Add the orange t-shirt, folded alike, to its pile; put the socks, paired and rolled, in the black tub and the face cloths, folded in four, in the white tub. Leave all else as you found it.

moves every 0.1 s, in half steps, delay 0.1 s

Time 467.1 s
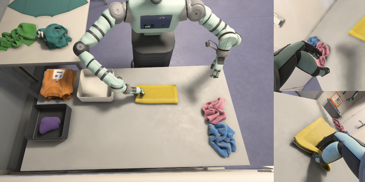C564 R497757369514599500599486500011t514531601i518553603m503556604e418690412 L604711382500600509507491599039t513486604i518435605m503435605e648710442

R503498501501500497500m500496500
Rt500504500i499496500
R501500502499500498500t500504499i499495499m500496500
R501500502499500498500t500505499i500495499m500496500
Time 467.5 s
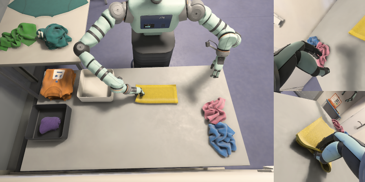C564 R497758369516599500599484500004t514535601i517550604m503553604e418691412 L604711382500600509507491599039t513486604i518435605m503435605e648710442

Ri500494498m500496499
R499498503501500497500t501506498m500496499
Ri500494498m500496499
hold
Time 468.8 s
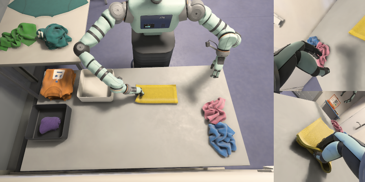C564 R498757369517599500599483500002t514534602i518548605m504549605e417691412 L604711382500600509507491599039t513486604i518435605m503435605e648710442

R503480501
R504478502t501510496i499491497
R504478502t501510496
R505476501
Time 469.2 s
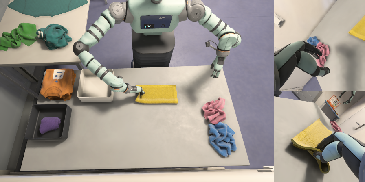C564 R498754369517599500599483500001t513535603i517548605m503549604e417689412 L604711382500600509507491599039t513486604i518435605m503435605e648710442

R510474501499500503500m500495498
R513472502499500505500
R517470502500500507500t501511496
R520468502501500509500
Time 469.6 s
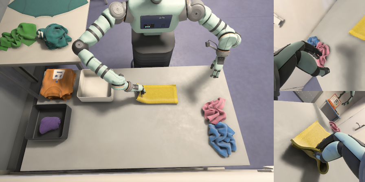C564 R501748369513599500599487500001t513534603i517548605m503548604e419684410 L604711382500600509507491599039t513486604i518435605m503435605e648710442

R524466502501500509500
R524468502500500507500
R527472503500500507500e526472481
R527474503501500509500e529472479
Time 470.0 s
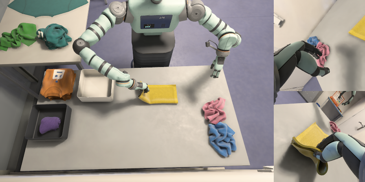C564 R507741369507600500600493500001t513534603i517548605m503548604e423677406 L604711382500600509507491599039t513486604i518435605m503435605e648710442

R529476502499500510500e534474478
R533480502500500512500
R536480502501500513500
R538482501500500516500
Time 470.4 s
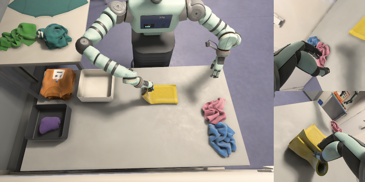C564 R514737369498600500600502500001t513534603i517548605m503548604e431671401 L604711382500600509507491599039t513486604i518435605m503435605e648710442

R540484502499500514500
R543484503499500514500
R545486502499500514500
R543488503499500514500
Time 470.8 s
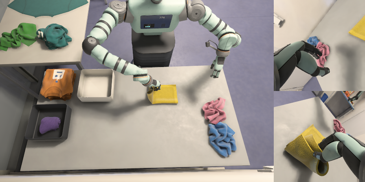C564 R523734368486599500599514500001t513534603i517548605m503548604e443666397 L604711382500600509507491599039t513486604i518435605m503435605e648710442

R527492503i500491497
hold
hold
Ri500491496
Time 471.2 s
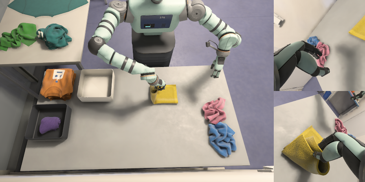C564 R527734368483598500598517500001t514534603i517548605m503548604e448665395 L605711382500600509507491599039t513486604i518435605m503435605e648710442

hold
hold
R498498501
hold
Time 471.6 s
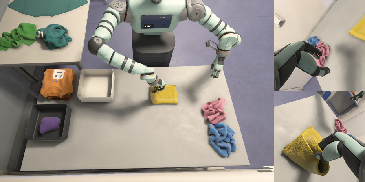C564 R526734368483599500599517500001t514534603i518547605m503548604e447665395 L605711382500600509507491599039t513486604i518435605m503435605e648710442

hold
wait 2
R514498501500500504500
R531500501501500509500e551490489
R539502503500500512500e559490490
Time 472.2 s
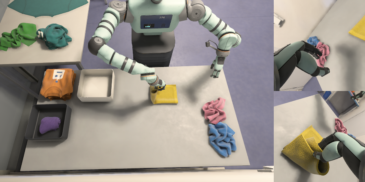C564 R527734368482598500598518500001t514534603i518547605m503548604e449665395 L604711382500600509507491599039t513486604i518435605m503435605e648710442

R539502503500500512500
R533504502500500512500
R531506501500500512500
R530508504499500510500
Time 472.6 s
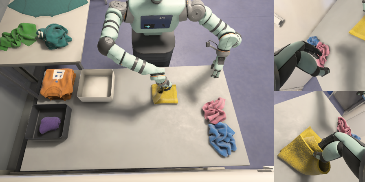C564 R536736368472596501596528500001t514534603i518547605m503548604e464663393 L605711382500600509507491599039t513486604i518435605m503435605e648710442

R530508504499500510500
R529508502499500510500
R529510502499500510500
R526514501499500510500
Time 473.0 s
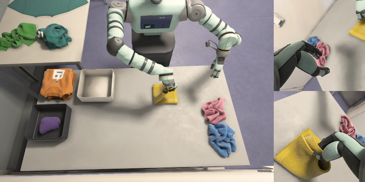C564 R543738368464593501593536500001t514534603i518547605m503548604e475665393 L605711382500600509507491599039t513486604i518435605m503435605e648710442

R524516502498500508500
R523518503500500507500
R522520501500500507500
R522522501498500508500
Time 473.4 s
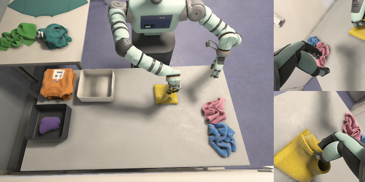C564 R549742368458591501591542500001t514534603i518547604m503548604e485669394 L605711382500600509507491599039t513486604i518435605m503435605e648710442

R518522503498500508500
R511512503500500504500
hold
hold
